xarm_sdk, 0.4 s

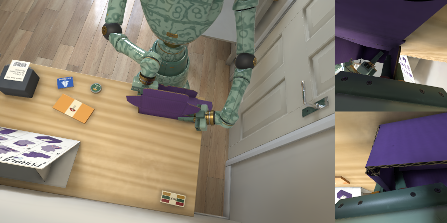R 529 -63 27, 53 -7 -85, -11 98 -15, 16. L 552 136 33, 8 -91 -42, 100 8 1, 3. Base. Camera 933 38 948, -40 3 -92, -21 97 13
right.set_servo_cartesian([528.5, -63.0, 27.3, -170.2, 30.8, -168.6])
right.set_gripper_position(125)
left.set_servo_cartesian([551.7, 136.3, 33.4, 178.2, 65.4, 92.8])
left.set_gripper_position(20)
base.move(0.0, 0.0, 0.0)

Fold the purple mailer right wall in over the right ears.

right.set_servo_cartesian([529.1, -65.6, 13.7, -168.5, 32.3, -168.7])
right.set_gripper_position(48)
left.set_servo_cartesian([551.7, 140.1, 31.0, 178.4, 64.9, 92.5])
left.set_gripper_position(198)
base.move(-0.1, 0.0, 0.0)
